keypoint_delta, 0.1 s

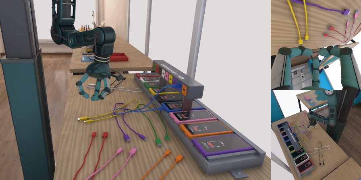R -151 319 703, -18 82 -54, 1 -55 -84, 22, tips 0 -20 136, 16 10 136, -17 10 136. Base. Camera 412, 2 36 93, 100 -4 0

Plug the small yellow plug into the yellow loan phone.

R501522480480507535468520538t500500500i500500500m500501500
